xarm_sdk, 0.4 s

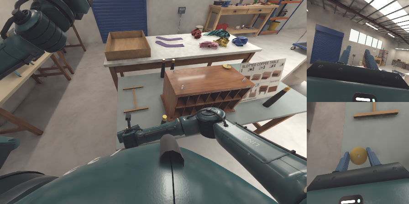R 367 189 75, 54 34 -77, 53 -85 -1, 51. L 521 260 668, 89 -9 46, -10 -100 0, 42. Base. Head 7 49. Camera 107 10 642, 66 8 -75, 12 -99 0
right.set_servo_cartesian([367.3, 188.8, 74.6, -179.5, -39.8, 31.6])
right.set_gripper_position(396)
left.set_servo_cartesian([520.9, 260.1, 667.6, -0.4, -62.9, 174.8])
left.set_gripper_position(324)
base.move(0.0, 0.0, 0.0)
head.move(7.1, 48.7)

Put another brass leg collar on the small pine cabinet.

right.set_servo_cartesian([391.8, 135.9, 154.6, -179.6, -40.1, 28.3])
right.set_gripper_position(322)
left.set_servo_cartesian([520.9, 260.0, 667.1, -0.4, -62.9, 174.8])
base.move(0.1, -0.1, 0.0)
